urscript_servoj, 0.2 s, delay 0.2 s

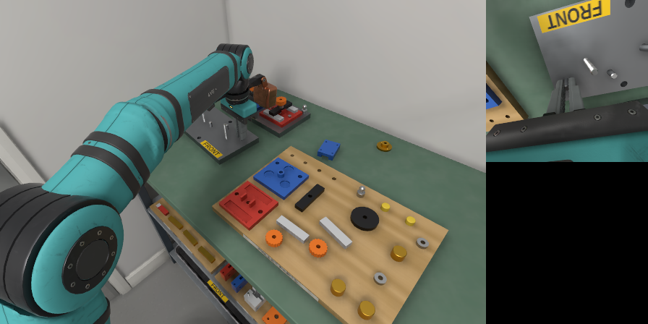R joints -35 20 78 0 81 32, 715 458 40, 0 0 -100, -5 100 0, 9. Camera 359 -127 560, 38 63 -68, 81 -58 -8
servoj([-0.6100, 0.3485, 1.3679, 0.0015, 1.4192, 0.5585])
rq_move(235)

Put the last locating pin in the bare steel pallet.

servoj([-0.6096, 0.3501, 1.3787, 0.0010, 1.4080, 0.5583])
rq_move(200)
